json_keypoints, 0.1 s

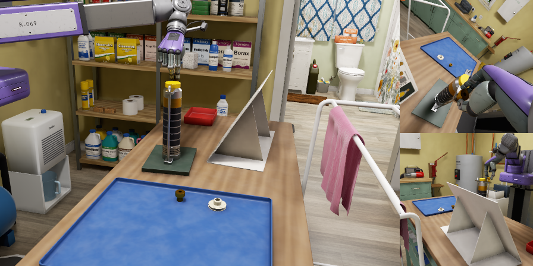R 621 267 286, 0 0 -100, 4 -100 0, 21, tips 15 28 123, 24 64 123, 6 65 123, -9 31 78, -18 32 70. Base. Camera 908 -838 503, -17 92 -34, 98 19 5
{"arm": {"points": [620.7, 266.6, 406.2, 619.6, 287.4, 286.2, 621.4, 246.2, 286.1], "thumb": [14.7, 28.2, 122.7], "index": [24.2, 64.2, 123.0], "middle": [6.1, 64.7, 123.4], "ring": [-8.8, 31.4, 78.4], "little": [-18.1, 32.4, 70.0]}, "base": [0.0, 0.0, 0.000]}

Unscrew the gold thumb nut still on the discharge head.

{"arm": {"points": [620.9, 266.7, 405.9, 620.1, 279.6, 286.0, 621.2, 254.4, 285.9], "thumb": [16.3, 40.7, 118.1], "index": [22.7, 57.7, 121.5], "middle": [6.1, 59.4, 120.3], "ring": [-8.8, 30.4, 74.4], "little": [-17.1, 31.4, 67.0]}, "base": [0.0, 0.1, 0.000]}
